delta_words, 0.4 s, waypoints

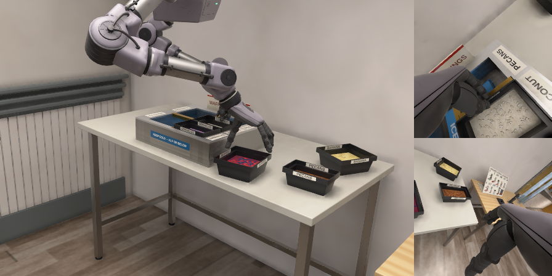R 136 413 1191, 0 100 0, 100 0 2, 96, tips 15 -12 123, 26 105 124, 5 106 125, -16 106 122, -40 102 103. L 91 502 1788, -25 93 -28, -68 -37 -64, 1, tips 15 -37 124, 21 -54 126, 5 -54 125, -11 -51 121, -29 -50 109. Base. Camera 1427, 1 31 95, 100 -4 0

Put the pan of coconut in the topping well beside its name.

R right 0 cw 1t500500500i500500500r500500500 L up 1 tipaway 0 open 5t500502499i500495500m500495500r500495500l499496500 B500500500
